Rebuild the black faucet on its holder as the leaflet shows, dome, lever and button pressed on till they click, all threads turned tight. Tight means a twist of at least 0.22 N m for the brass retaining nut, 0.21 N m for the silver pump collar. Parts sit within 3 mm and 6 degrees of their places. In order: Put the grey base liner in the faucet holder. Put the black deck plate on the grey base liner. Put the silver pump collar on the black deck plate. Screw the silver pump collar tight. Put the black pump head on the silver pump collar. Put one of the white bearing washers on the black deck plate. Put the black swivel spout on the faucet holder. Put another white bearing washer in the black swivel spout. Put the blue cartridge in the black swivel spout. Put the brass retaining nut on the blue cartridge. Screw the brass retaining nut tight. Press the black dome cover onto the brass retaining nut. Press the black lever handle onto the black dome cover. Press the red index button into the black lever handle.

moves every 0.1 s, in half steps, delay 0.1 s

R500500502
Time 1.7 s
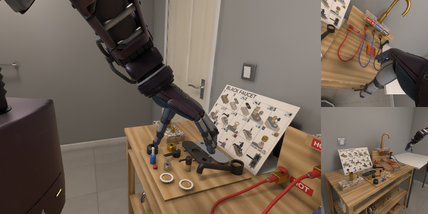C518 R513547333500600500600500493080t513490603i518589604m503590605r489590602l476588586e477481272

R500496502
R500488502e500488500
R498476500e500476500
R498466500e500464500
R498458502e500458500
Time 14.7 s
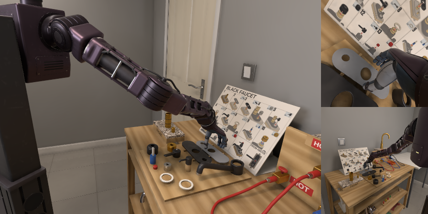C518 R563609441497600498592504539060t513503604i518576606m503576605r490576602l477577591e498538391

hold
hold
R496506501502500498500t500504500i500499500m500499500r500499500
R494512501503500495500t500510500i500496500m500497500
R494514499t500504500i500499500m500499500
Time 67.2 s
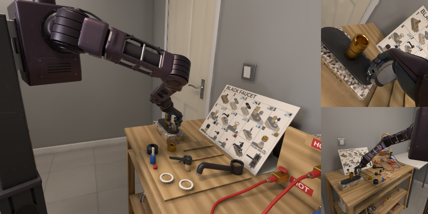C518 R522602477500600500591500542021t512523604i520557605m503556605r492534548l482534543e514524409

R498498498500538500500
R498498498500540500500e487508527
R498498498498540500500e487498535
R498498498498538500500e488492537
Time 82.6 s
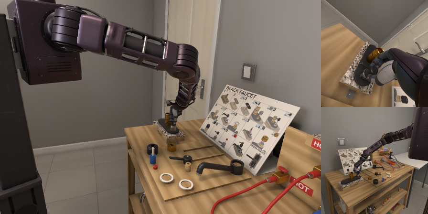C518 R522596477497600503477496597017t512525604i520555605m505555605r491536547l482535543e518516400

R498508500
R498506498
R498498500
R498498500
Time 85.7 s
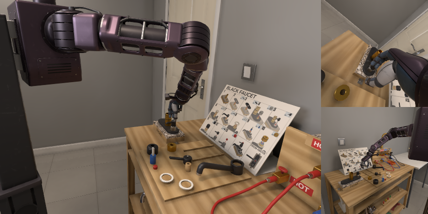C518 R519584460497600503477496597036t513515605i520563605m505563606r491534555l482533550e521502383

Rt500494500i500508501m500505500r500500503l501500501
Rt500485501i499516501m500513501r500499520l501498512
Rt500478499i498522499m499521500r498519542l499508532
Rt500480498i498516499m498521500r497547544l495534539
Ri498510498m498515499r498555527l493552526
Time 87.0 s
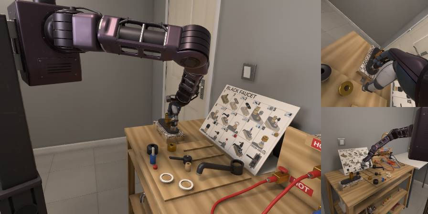C518 R518586451497600503463496593062t513502605i517575605m503577605r490577602l477576591e520507375

R488522423500460498500t500509500i500498500m500498500r500498500
R488522423500460498500t500504500m500499500e487512458
R488522423500462500500t500510500i500493501m500496500
R488522423500462500500t500497500i500501500m500499500
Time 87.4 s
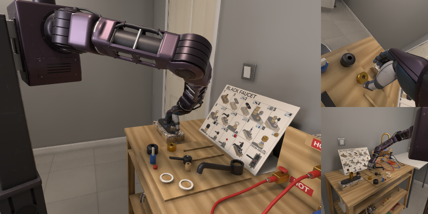C518 R516591435498600502438497579053t513508605i517573605m503576605r490575602l477577591e517510365

R488522425498460498500t500496500i500502500m500499500
R488522425497460497500
R488522423500460498500
R488522423500460498500
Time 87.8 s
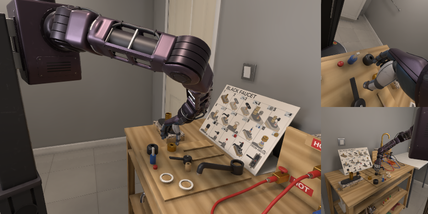C518 R514595421499600501421498561057t513505605i517574605m503574605r490575602l477577591e515512359

R489522422498462498500
R488524423498462498500
R488526425498462498500e495498487
R490530433498464498500
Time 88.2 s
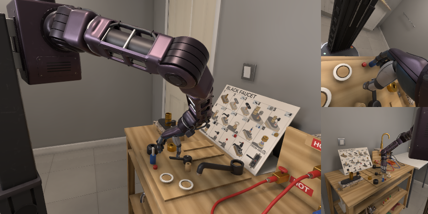C518 R512600404499600501407499537057t513504605i517575605m503574605r490575602l477577591e513512355

R492536444500470498500
R494540460500478498500
R496538480
R496530493498496500500
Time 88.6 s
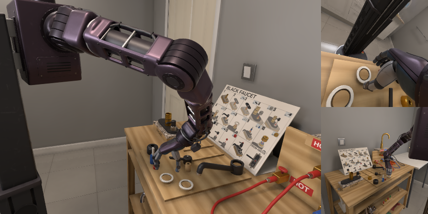C518 R510608394500600501402500519057t513504605i517575605m503574605r490575602l477577591e512515355

hold
hold
R498500502500500498500
hold
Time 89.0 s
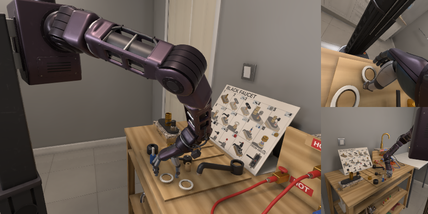C518 R510611393500600500402500518057t513504605i517575605m503574605r490575602l477577591e513516356

hold
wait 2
R500498502
hold
hold
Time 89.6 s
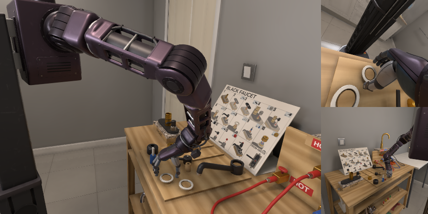C518 R510611393500600500402500518057t513504605i517575605m503574605r490575602l477577591e513516357

hold
R498506502
R499514504
R497516503
R497516503
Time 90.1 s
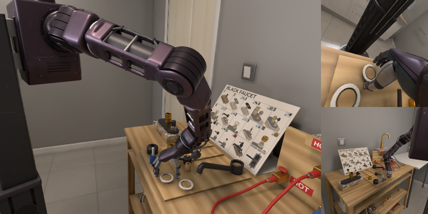C518 R510613394500600500402500517057t513504605i517575605m503574605r490575602l477577591e513518358

hold
hold
hold
Rt500511500i500489500m500488500r500488500l500488501
hold
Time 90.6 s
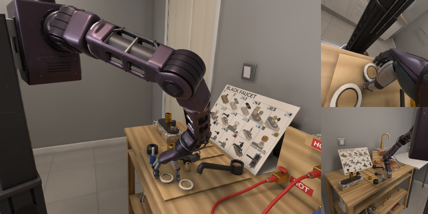C518 R510614394500600500402500518054t513506605i517573606m503573606r490573602l477574592e513519359

Rt500511500i500489500r500489500l500493500
Rt500503499i500500499m500501499r500498500l500499499
Rt501512499i500497500m500500499
Rt501521497i500493499m500498499
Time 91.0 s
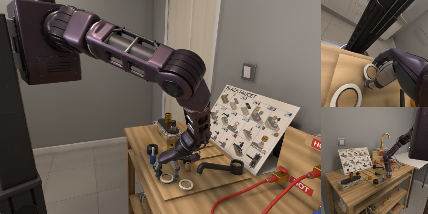C518 R510614394500600500402500518044t513511605i517568605m503568605r490564602l477566591e513519359

Rt501519497i500491499m500495499
Rt501520496i500486498m501490498r500496500l500496500
R498500500i500485498
hold
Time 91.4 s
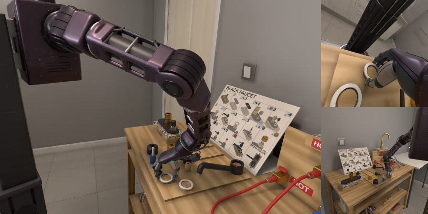C518 R510614394500600500402500518042t513513605i518568605m504568605r490561602l477563591e513519359

Ri499486498
R498496500t501521496
R498482500
R499466504
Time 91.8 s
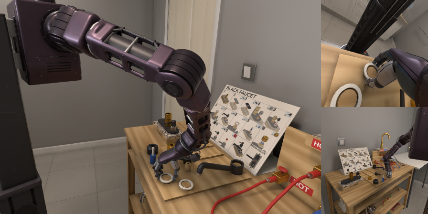C518 R510613394500600500402500517042t513513605i518568605m504567605r490561602l477562591e513518358

R500452518500504500500
R500448537500510500500
R502456567500516500500e512484518
R504466593500522500500
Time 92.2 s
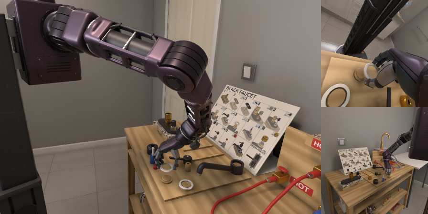C518 R511603404501600500403500525042t513512605i518568605m504567605r490561602l477562591e514513357

R505472607500526502500
R504474612500528502500
R504474612500528500500
R503472610500528500500e515498560
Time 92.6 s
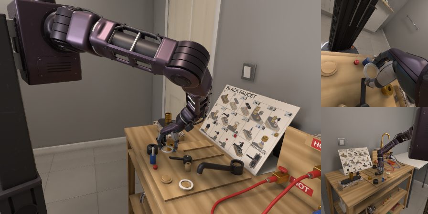C518 R512598424500600500409500542042t513513605i518568605m504567605r490561602l477562591e517514368

R503472608500528500500e513496563
R503474610500528500500e510498563
R503474610500528500500t502521495e508496568
R503472610502528500500
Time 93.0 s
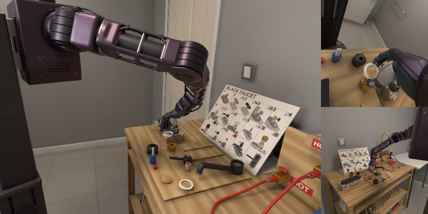C518 R513593446499600499419500559042t513513605i518568605m504567605r490561602l477562591e520513382

R503472610502528500500
R501474608500528500500
R501474608500526500500
R503472610502526500500
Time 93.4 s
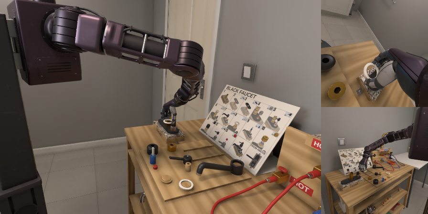C518 R515588469498600499432500574042t513513604i518568605m504567605r490561602l477562591e519513397

R503472608502528500500e485488583
R501476600500526498500
R501490580500520498500
R500506557502514498500
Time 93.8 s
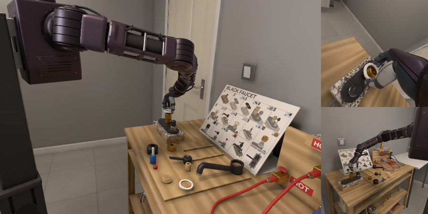C518 R516584491498600499447500585042t513513604i518568605m504567605r490561602l477562591e515512414

R500520531502508500500
R499526513502504500500
R498520502
R498508500
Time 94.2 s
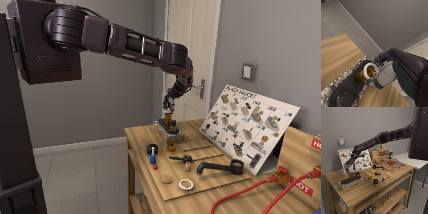C518 R516588493498600500450499586042t513513604i518568605m504567605r490561602l477562591e513516418

hold
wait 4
R496498499
hold
R498498498
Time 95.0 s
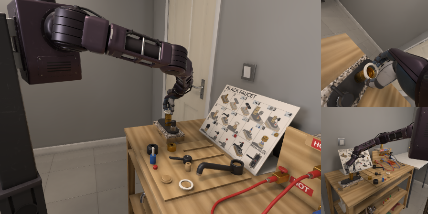C518 R516588493498600500450499586042t513513604i518568605m504567605r490561602l477562591e513516418

hold
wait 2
R496506501
R496514501
R496518501498500500500
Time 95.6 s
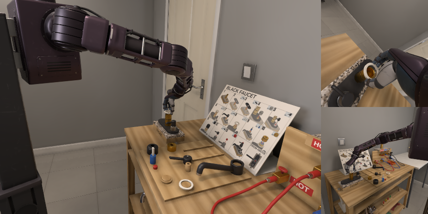C518 R516589493498600500450499586042t513513604i518568605m504567605r490561602l477562591e512517418

R496520501
R496528501
R498536498
R498542498
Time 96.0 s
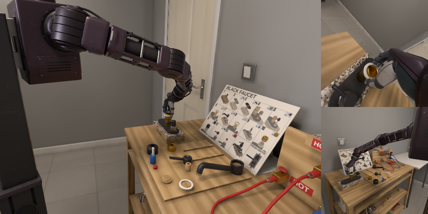C518 R516595493498600499450499586042t513513604i518568605m504567605r490561602l477562591e510521420

R496544499
R496540499
R498534498
R498520498
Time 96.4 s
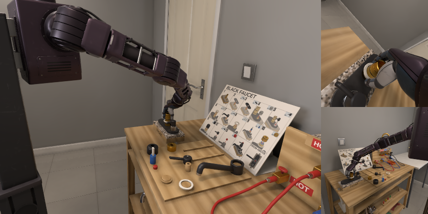C518 R516603493498600499450499586042t513513604i518568605m504567605r490561602l477562591e505528423

hold
hold
hold
Rt501511499i500493500m500496500
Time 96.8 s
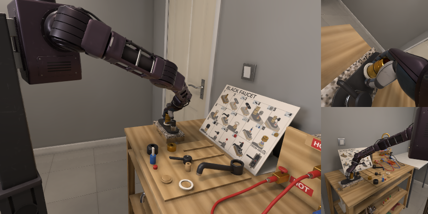C518 R516604493498600500450499586042t513513604i518568605m504567605r490561602l477562591e505529423

Rt501500500i500499500m500499500
Rt500498500i500502500m500502500r500502500l500502500
Rt500496500i500504500m500504500r500505500l500505500
Rt500491500i500508500m500508500r500513500l500512500
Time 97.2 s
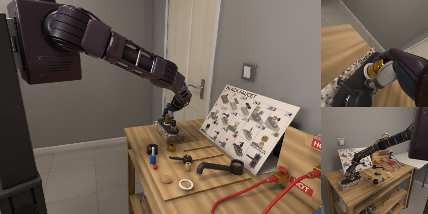C518 R516604493498600499450500586047t513510604i518570606m503570606r490562603l477564591e505529423

Rm500508500r500513500l501511500
Rt500495500i500503500m500503500l501507500
Rt500499500i500499500
R496490501l500501500
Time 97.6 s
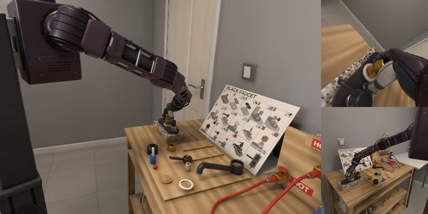C518 R516604493498600499450500586060t513503604i518576606m503576606r489575603l477575592e505529423

R498472500l500502500e518474490
R500452502500508498500t500512500i500490500m500489500r500489500l500495500e533454481
R498440502498522498500i500490500l500492500e539436473
R496438501495540497500t500510500i500490500m500493500l500491500
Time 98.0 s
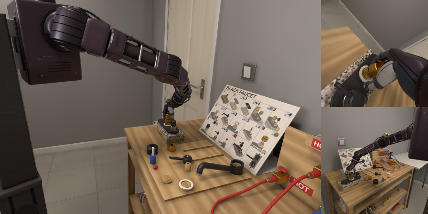C518 R516595493499600498459501591041t513513605i518566606m503566606r489566603l478569593e511520419

R494450501493556497500t500505499i500498499m500498499l499495499
R494464501495554497500t500501500i500498500m500498500l499501499
R496478501496540499500t500505499i500496499m500496499l499500500
R496486501496528499500t500499500i500499500m500499500
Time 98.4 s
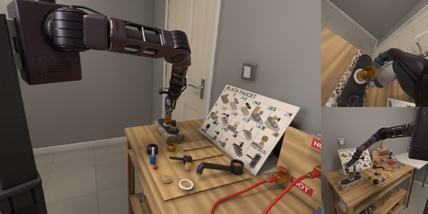C518 R516588493500600495489505599035t513516604i518564605m503564605r489564603l477567592e514502421

R498488500498524498500t500499500l500499500
R500486498498524498500m500501500e481450535
R498486498496524499500e487468523
R495488497496526499500e494480510
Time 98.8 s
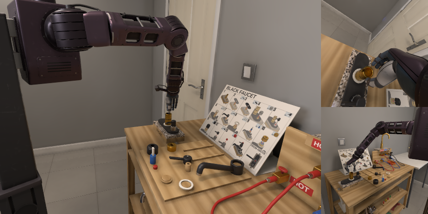C518 R516586493500600493505507600036t513515604i518563605m503564605r489564603l476566592e510493427

R499488496496532499500e504492491
R503484495498536498500e515508476
R503484493498538498500e520516467
R507484484496546499500e522526460
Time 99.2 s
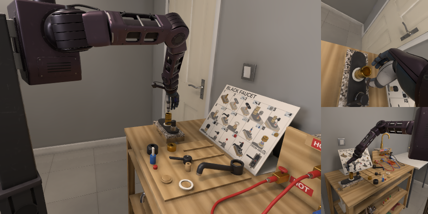C518 R517583492499600491529509595036t513515604i518563605m503564605r489564603l477566592e513493423

R515486472494558501500e523534456
R527492453495566503500
R535498435495568505500
R542506421495566507500e520520442
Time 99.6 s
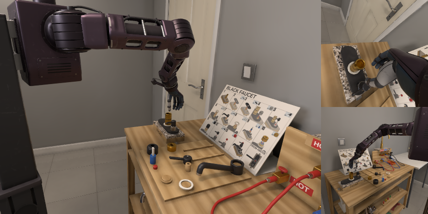C518 R522582483492599489567513573036t513515604i518563605m503564605r489564603l477566592e517498414

R547512412496566509500e519516437
R551516405496568509500e516510439
R551516405496568509500e513506444
R549518406494566511500e510512443
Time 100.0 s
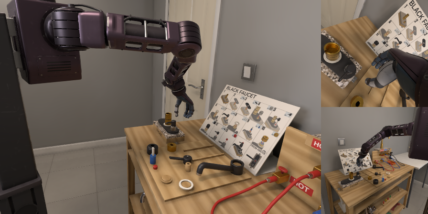C518 R532585464481598494592520533036t513515604i518563605m503564605r489564603l477566592e520501401

R550514408496566511500e508510443
R551514405496568509500e505508448
R551514403496568509500e504506450
R551514403496566509500e501504455
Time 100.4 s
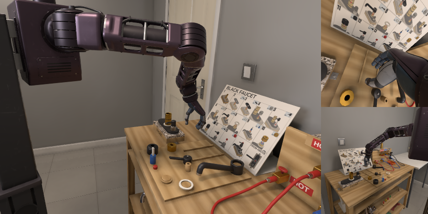C518 R544589442471596504594529480036t513515604i518563605m503564605r489564603l477566592e521502390

R549514406496566509500
R550514408496566509500
R549518406496566511500
R551514403496568511500
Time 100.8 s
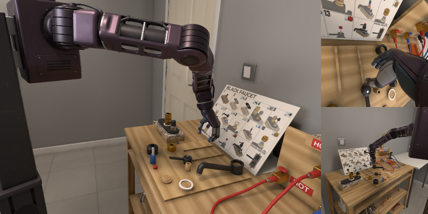C518 R553591425469594515575534444036t513515604i518563605m503564605r489564603l477566592e521505382

R549514404496568509500
R547514406496566509500
R546514410496564509500
R534522431495552507500
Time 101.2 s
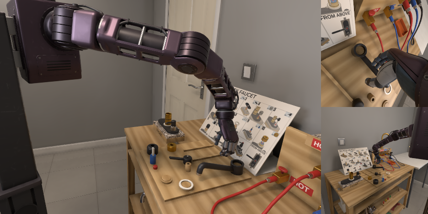C518 R564595406472592527538537415036t513515604i518563605m503564605r489564603l477566592e520510379

R519534457497538505500
R504538483498520500500
R494536501
R491524506500502498500
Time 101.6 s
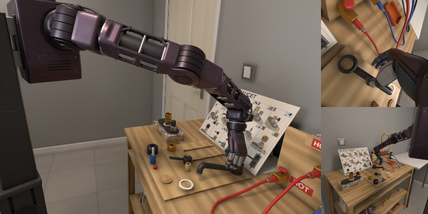C518 R566602401475592531521536409036t513515604i518563605m503564605r489564603l477566592e518517384

hold
R496500501500500500500
hold
hold
R495504505500498498500e505508493
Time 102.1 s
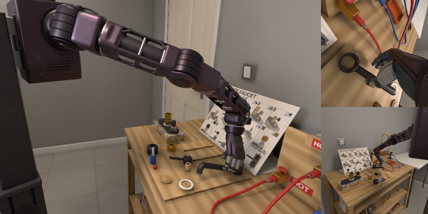C518 R566604401475592531521536409036t513515604i518563605m503564605r489564603l477566592e518519384

R493512508497498497500
R491518508
R491520508
R490522508
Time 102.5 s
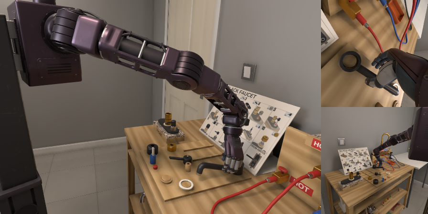C518 R565607402476592530522535409036t513515604i518563605m503564605r489564603l477566592e518521385

R491520506
R493512506
hold
hold
